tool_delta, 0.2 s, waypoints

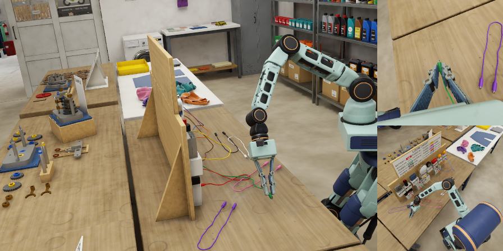R 227 759 1301, 5 82 -57, -100 -1 -10, 10. Base. Camera 855, -3 34 94, 100 10 0

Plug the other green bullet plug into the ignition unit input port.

R491517457490500516490
